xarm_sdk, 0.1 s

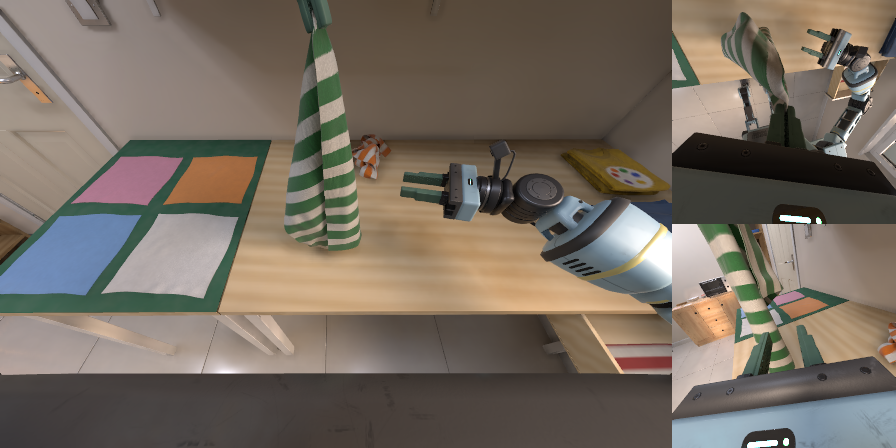R 536 -147 997, 30 95 -10, 95 -30 1, 36. L 500 20 1258, -19 -31 -93, -22 -91 35, 3. Base. Head 0 52. Camera 190 0 1304, 62 0 -78, 0 -100 0
right.set_servo_cartesian([535.8, -146.8, 997.4, 176.2, -84.4, 76.0])
right.set_gripper_position(275)
left.set_servo_cartesian([500.4, 20.3, 1257.8, 159.4, 6.1, -16.1])
left.set_gripper_position(19)
base.move(0.0, 0.0, 0.0)
head.move(0.0, 51.5)

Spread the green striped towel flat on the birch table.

right.set_servo_cartesian([532.8, -147.8, 997.4, 176.4, -84.4, 75.8])
left.set_servo_cartesian([496.8, 20.0, 1257.8, 159.4, 6.1, -21.6])
left.set_gripper_position(2)
